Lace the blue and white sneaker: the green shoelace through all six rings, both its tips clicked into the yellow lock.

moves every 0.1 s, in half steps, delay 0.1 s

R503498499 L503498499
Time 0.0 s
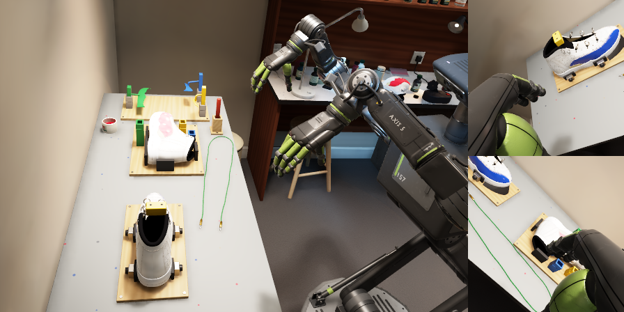C534 R545632541501600500405501468096t515488623i521606624m504606625r487607622l472604602e606631594 L552627432500600500595500532096t515512623i521394624m504394625r487393622l472396602e620606383

R503494499 L503494499
R503482499e500486500 L503484499e499484502
R504468497e502470501 L504468497e500470500
R504456497e500460500 L504456497e499460502
R504446497e496456498 L504448497e500456504
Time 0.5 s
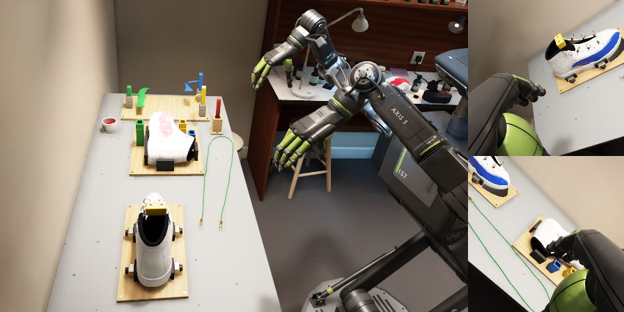C534 R545627541501600500405501468096t515488623i521606624m504606625r487607622l472604602e606628594 L552622432500600500595500532096t515512623i521394624m504394625r487393622l472396602e620603383

R503448499e496456498 L503448499e500454504
R503454499e500458500 L503454499e499456502
R503456499e502458501 L503456499e499458502
R504456497e502458501 L504458497e499460502
R504458497e500462500 L505460498e499462502
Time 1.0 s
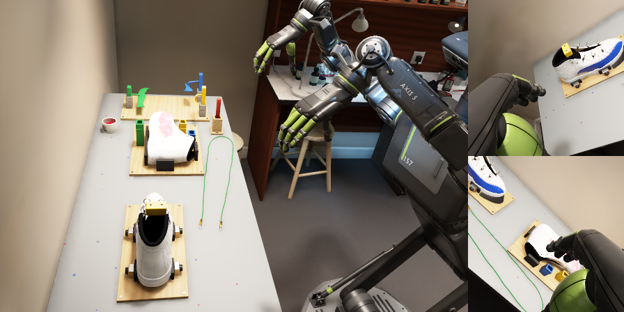C534 R545614541501600500405501468096t515488623i521606624m504606625r487607622l472604602e606615593 L552609432500600500595500532096t515512623i521394624m504394625r487393622l472396602e620590384

R504460497e500464500 L504460497e499462502
R503462499e502464501 L503462499e497462501
R503458499e502460501 L503460499e497460501
R503458499e502460501 L503458499e499460502
R504466497e502466501 L504464497e498464499
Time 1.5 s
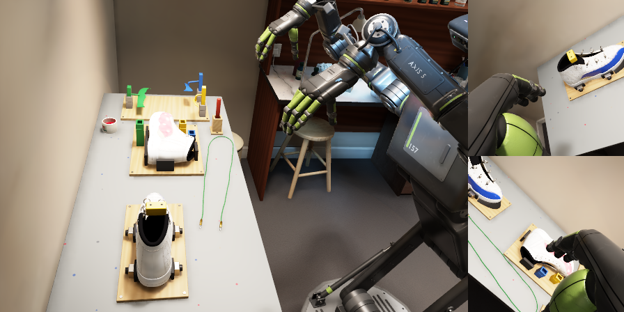C534 R545603541501600500405501468096t515488623i521606624m504606625r487607622l472604602e606605593 L552598432500600500595500532096t515512623i521394624m504394625r487393622l472396602e620580383

R504478497e504476505 L505478498e497474496
Le498488499
hold
R504496500
hold
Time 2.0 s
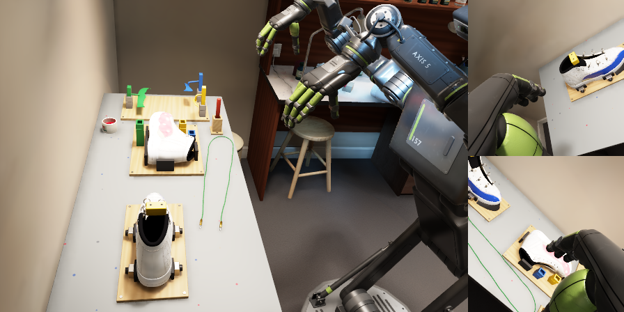C534 R545600541501600500405501468096t515488623i521606624m504606625r487607622l472604602e606599594 L552595432500600500595500532096t515512623i521394624m504394625r487393622l472396602e620574383

hold
B501499500
B506497500
L501498498 B515494500
B524489500
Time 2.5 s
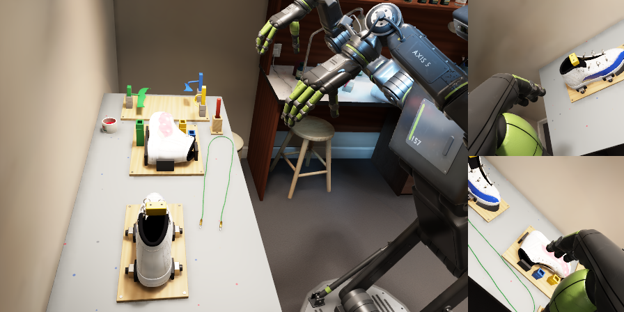C534 R545599542501600500405501468096t515488623i521606624m504606625r487607622l472604602e605599594 L552594432500600500595500532096t515512623i521394624m504394625r487393622l472396602e619574383

B532485501
B539482501
B545480501
B549478501
B551477501
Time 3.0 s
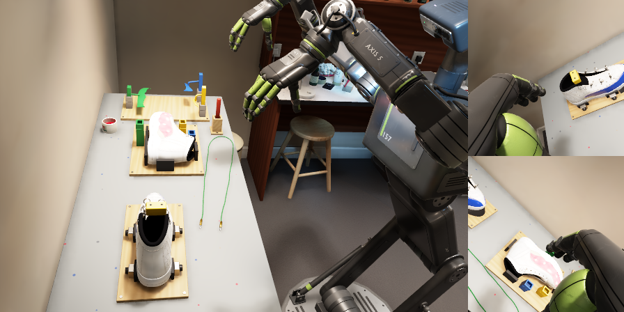C534 R521600544501600500405501467096t515488623i521606624m504606625r487607622l472604602e585599596 L528595434500600500595500533096t515512623i521394624m504394625r487393622l472396602e599574385

B554475500
B555475500
B553476501
B551477501
B547478501
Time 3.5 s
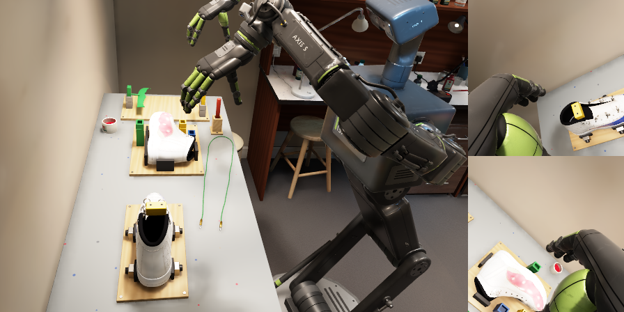C534 R488600546501600500406501467096t515488623i521606624m504606625r487607622l472604602e553599599 L496595437500600500594500533096t515512623i521394624m504394625r487393622l472396602e568574388

B542481501
B535484501
B528488500
B519491500
B511495500
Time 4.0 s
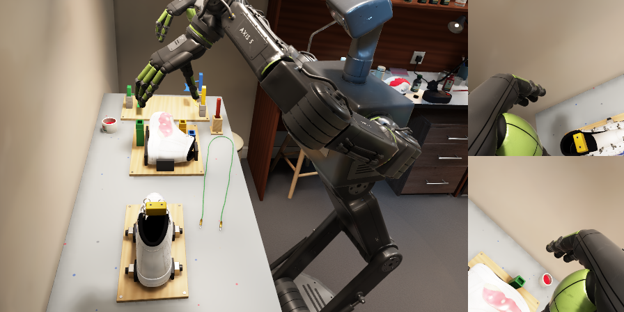C534 R466600548501600500406501467096t515488623i521606624m504606625r487607622l472604602e529599601 L474595438500600500594500533096t515512623i521394624m504394625r487393622l472396602e545574389

hold
hold
hold
hold
hold
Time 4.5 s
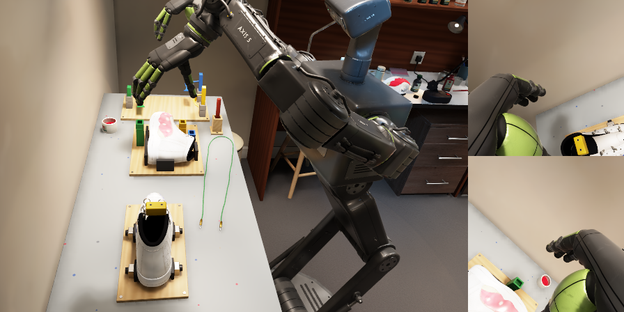C534 R466599548501600500406501467096t515488623i521606624m504606625r487607622l472604602e526599601 L474594438500600500594500533096t515512623i521394624m504394625r487393622l472396602e542574390

hold
hold
hold
hold
L505498498
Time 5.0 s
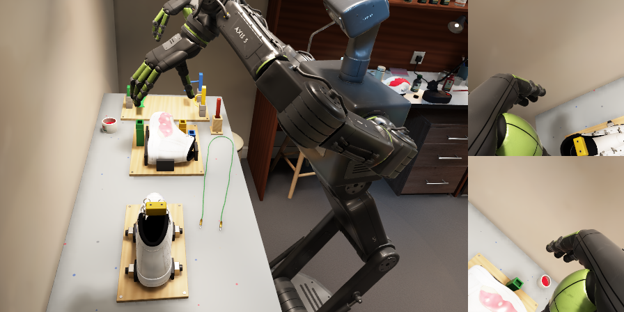C534 R465600548501600500406501467096t515488623i521606624m504606625r487607622l472604602e526599601 L473595439500600500594500533096t515512623i521394624m504394625r487393622l472396602e541574390

R501498498 Li499500500m500513500r500505501
Li497500500m500539491r500528499l501515506
Li495500500m501557468r501560478l505546502
Li495500500m502547453r502559452l507563478
Lm502524459r503535447l506548454
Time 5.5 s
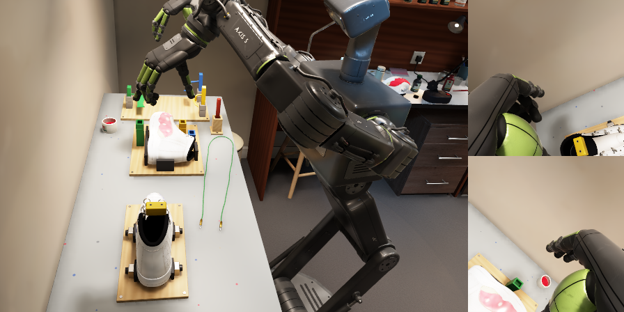C534 R465600548501600500406501467096t515488623i521606624m504606625r487607622l472604602e526599601 L473595439500600500594500533078t515512623i517395624m505444606r486440612l474427609e541574390

Lr502509466l503520458
Ll500500479
Lr500500497l500498494
Ll500499497
Ri499500500m500496500 Ll501500497
Ri497500500m500476497r500484501l500495502 Ll501500499
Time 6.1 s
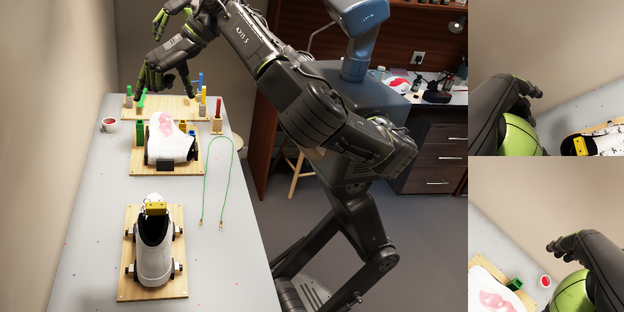C534 R465600548501600500406501467096t515488623i521606624m504606625r487607622l472604602e526599601 L473595439500600500594500533072t515512623i515395624m506457574r490460566l478460561e541574390

Ri496500500m501449480r500456492l502471507 Ll501501499
Ri495500500m502445456r502438465l506442491
Rm502465456r503452448l507441463
Rm501487472r503477457l505466455
Rr501496479l501493468
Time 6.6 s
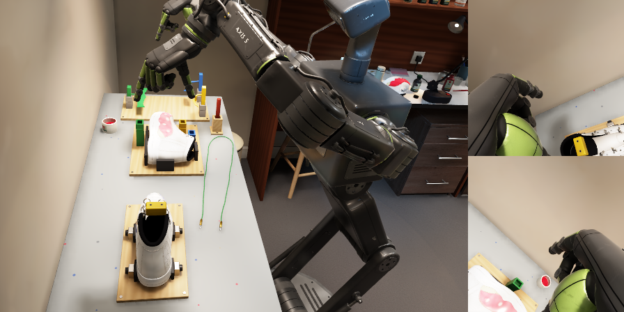C534 R465600548501600500406501467073t515488623i515605624m506545582r490541581l479540583e526599601 L473595439500600500594500533072t515512623i515395624m506457574r490460566l479461560e541574390

Rm500499495l500501487
Rr500501496l501500495
R505498496t500509502i500485502l500500497 L503500499t500491502i500515502
R508502489t500512501i500483498l500500498 L501502498t500488501i500517498
R511510479t500512501i500485496 L499508497t500488501i500515496
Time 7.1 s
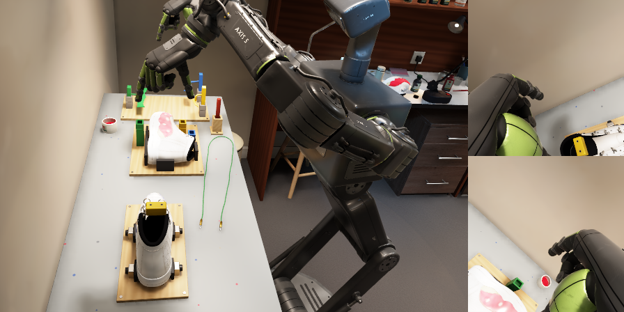C534 R465600548501600500406501467064t515492624i515597625m506544574r490540567l479539560e526599601 L473595439500600500594500533063t515508624i515403625m506457574r490460566l479461560e541574390

R515520467500502500500t500510498i500488485 L498516499499500497500t500490498i500512485
R520530459497504501500t500510493i501489485 L496524498500502496500t500490493i501512485
R522540451496506500500t500512485i501489488 L494532499501502494500t500488485i501511488
R525548445496508500500t500511484i501490495 L492536498500502491500t500489484i501510495
R524552443496508500500t501511488i501490499 L492538498500504491500t501489488i502510499
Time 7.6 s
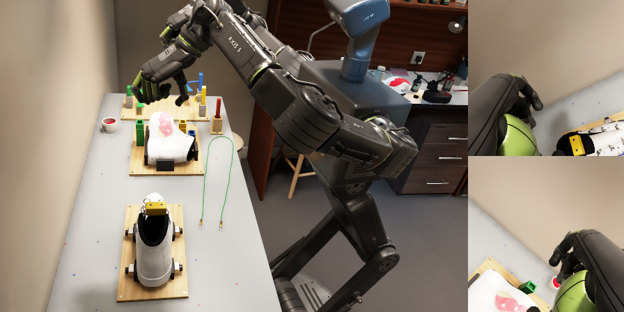C534 R470608537501600498404501470033t516512615i516576608m506544574r490540567l479539560e526601601 L471602439504600500595496532032t516488615i516425608m506457574r490460566l479461560e540577390

R524554443495508502500t501511495i501489500 L494540499499504493500t501489495i501512500
R526556444495508502500t501510498i500495500 L494540499499502493500t501490498i500505500
R525558445497508501500t501510500i501495500 L494542499499502493500t501490499i500505500
R525558445497506501500t501507500 L494542499499502493500t501493500
R523556444496506500500t500505500i500498500 L493542501501502494500t500494500
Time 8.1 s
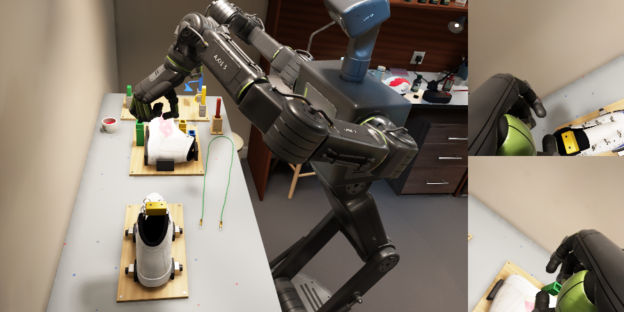C534 R476625522500600495402499478012t517527607i518564608m506544574r490540567l479539560e523602600 L469614439512599499595489529011t517473606i518436608m506457574r490460566l479461560e536583391

R521558445496506500500t500498499i501496499m500500499r500500499e472488480 L493540501501502494500t500502499i501504498m500499499r500500499e491516504
R518558446497506501500t500497500i500499500m500499500 L494540499499502493500t500503500i500501500m500499500r501500500e493514505
R516556445497506501500t500501499i500497499m500500499 L494542499498502495500t500501499i500502499
R515558442496506500500t501509497i501492496m500500498r500500497l500500498 L494542499500502496500t501492497i501507497m500500498r500499498l500499498
R512558440496506500500t500502500i500501500m500500501r499500500l501500500 L494540499501502494500t500496500i500500501m500500501r499500500l500499500
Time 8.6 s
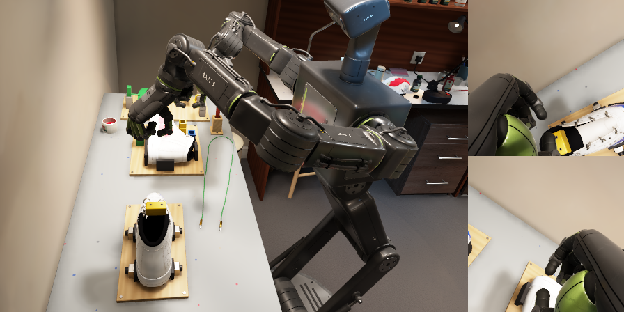C534 R480642507500600492401499484008t517529606i518561607m506543573r490540566l479539559e514599593 L466626439518598499595483528009t517471606i518439607m506456574r491460566l479461559e534588392

R512560440497506501500t500500501r500500501l500500501 L494542499501504494500t501495499i501504499m500500499r500500499l500500499
R514562441497506501500m500500502l500500501e443504437 L494542499498504495500t500501502i499495502m500500501r500500501l500500501
R519564444495506502500e449508436 L494542499498502495500
R524564447495506502500 L496542500500502496500m500500501
R531564451497506501500 L496542500501502494500
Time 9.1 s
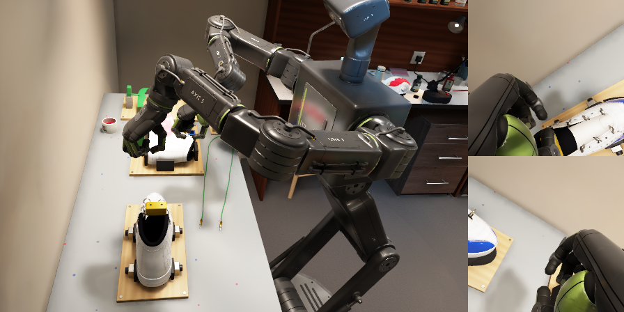C534 R484660491499599488401498489007t517531606i518562607m506543574r490540566l479539560e499600577 L464638439524597498594477525004t518467606i518439607m506456574r490460566l478461559e531594393

R534562455497506501500 L494540499501502494500
R535562457496506500500 L494542499499502493500
R535562457496508500500 L494544499498502495500
R530564457496508500500e476548423 L494544499498502495500e496516507
R527564455497506501500e483548427 L496542500499502493500e491518516
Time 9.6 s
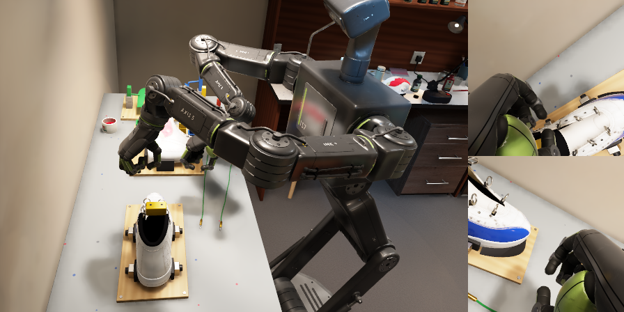C534 R493678479498599485400498496007t517531606i518562607m506543574r490540566l479539560e488611556 L461650439530595497593471523005t518468606i518438608m507456574r490460566l478461559e528601395

R525564454497506501500e488552430 L496540500501502494500
R522566455497506501500 L496544500501502494500
R518560458497506501500 L494538499500502496500
R515556465497504501500 L496534500500502496500
R513546473497502501500 L497530501
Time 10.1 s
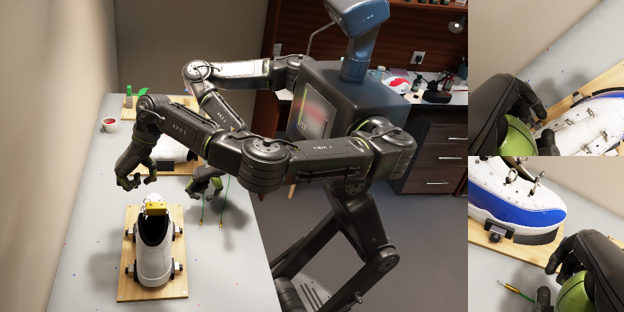C534 R498696467497599483400497501007t517531606i518562607m506543574r490540566l479539560e486626537 L459662439536593497591465521005t518468606i518438608m507456574r490460566l478461559e526607399

R511532481e504520475 L499520502
R508520489 L502512501
R504510493 L503504499
hold
hold
